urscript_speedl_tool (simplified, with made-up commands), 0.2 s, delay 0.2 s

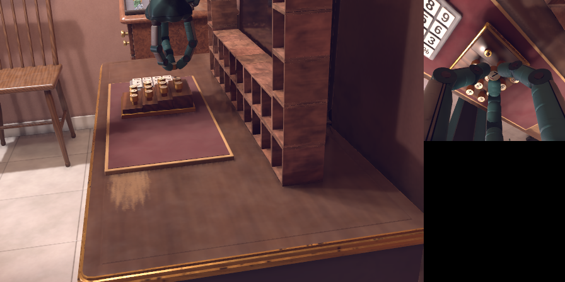R -97 283 1062, 1 100 0, 39 -1 -92, 12, tips 0 -15 152, 12 7 152, -13 7 152. Base. Camera 1143, -2 41 91, 100 5 0

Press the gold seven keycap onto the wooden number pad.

speedl(in_tool([-0.001, -0.002, 0.002, 0.00, -0.03, 0.07]), a=5)
rq_move(255)
set_thumb([0.000, 0.000, 0.000])
set_index([0.000, 0.000, 0.000])
set_middle([0.000, 0.000, 0.000])
set_base([0.000, 0.000, 0.00])
